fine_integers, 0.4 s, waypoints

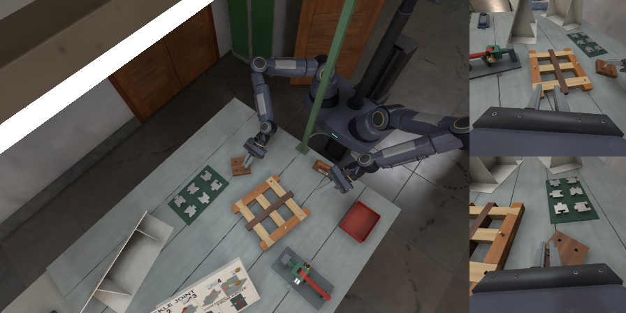R 653 -103 76, 77 12 -63, 16 -99 0, 7. L 507 247 181, 79 -21 -57, -26 -97 0, 24. Base. Camera 953 365 1251, -21 -41 -89, -80 60 -8
65344,-10345,7614,-27682,-2167,-13148,657,50669,24659,18103,26592,-3486,13912,2350,0,0,0

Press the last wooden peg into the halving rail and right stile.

63212,-5487,11029,-26684,-4682,-12699,0,50658,24664,18103,26591,-3486,13912,2350,4,4,1
